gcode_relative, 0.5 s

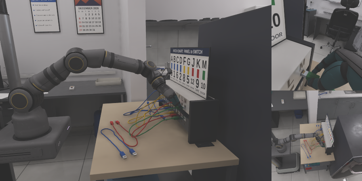R 693 -66 147, 56 -2 -83, -3 -100 0, 3, tips 11 29 104, 13 51 106, 6 38 54. Base. Camera 433 -774 394, 10 97 -23, 99 -11 -3

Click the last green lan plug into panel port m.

G91 G1 X-0.5 Y0.0 Z-0.2 A0.8 B-0.1 C-1.2 S0.0
M100 (thumb) 1.3 5.2 -2.5
M100 (index) 0.4 -4.5 -3.0
M100 (middle) 0.0 0.0 -1.2
